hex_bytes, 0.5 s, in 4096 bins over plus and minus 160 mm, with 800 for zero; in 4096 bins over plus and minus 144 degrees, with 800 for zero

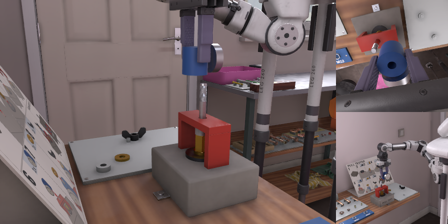R 47 33 514, 0 100 1, -42 -1 91, 43. Camera 256, 0 25 97, 100 0 0

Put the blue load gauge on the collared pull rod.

7F878B7FF8027FE806AF7
